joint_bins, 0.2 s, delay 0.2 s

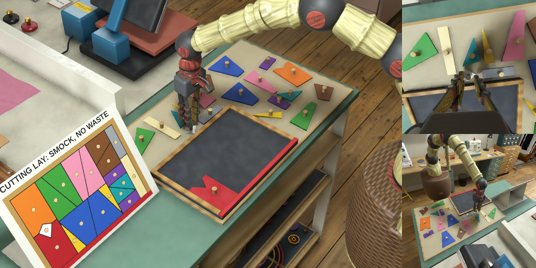R joints -19 35 24 67 0 54 20, 700 233 67, 0 1 -100, -1 -100 -1, 25. Torso joints 243. Base. Camera -300 1231 1354, 50 -52 -69, -73 -69 -1

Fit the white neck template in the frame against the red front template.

128 130 129 127 128 127 128 49 128 128 128 128
